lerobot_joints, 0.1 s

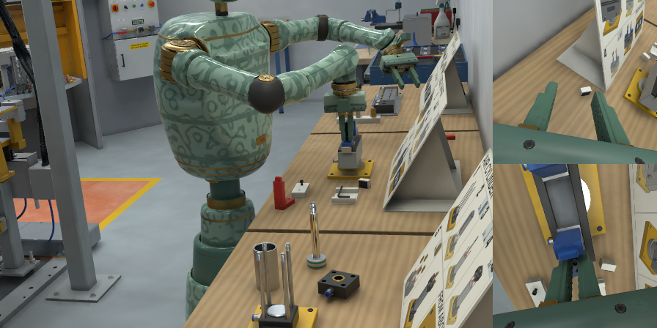R joints 81 18 -79 97 -144 120 111, 442 -33 125, 1 2 -100, 97 26 1, 8. L joints 95 82 -99 104 139 -40 140, 510 331 202, 54 -63 -55, -76 -65 1, 42. Torso joints 386. Base. Camera 1146 -1762 610, -49 82 -28, 87 49 -9
{"right_j1.pos": 80.7, "right_j2.pos": 17.8, "right_j3.pos": -78.6, "right_j4.pos": 97.0, "right_j5.pos": -143.5, "right_j6.pos": 119.9, "right_j7.pos": 111.0, "right_grip.pos": 8, "left_j1.pos": 94.8, "left_j2.pos": 81.7, "left_j3.pos": -99.0, "left_j4.pos": 104.5, "left_j5.pos": 138.8, "left_j6.pos": -40.5, "left_j7.pos": 140.4, "left_grip.pos": 39, "t1.pos": 386.4, "forward.pos": 0.0, "left.pos": 0.0, "turn_left.pos": 0.0}

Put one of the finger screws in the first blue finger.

{"right_j1.pos": 80.7, "right_j2.pos": 17.7, "right_j3.pos": -78.6, "right_j4.pos": 96.8, "right_j5.pos": -143.5, "right_j6.pos": 119.9, "right_j7.pos": 110.9, "right_grip.pos": 39, "left_j1.pos": 94.8, "left_j2.pos": 81.7, "left_j3.pos": -99.0, "left_j4.pos": 104.5, "left_j5.pos": 138.8, "left_j6.pos": -40.5, "left_j7.pos": 140.4, "left_grip.pos": 39, "t1.pos": 386.4, "forward.pos": -0.1, "left.pos": -0.2, "turn_left.pos": 0.0}
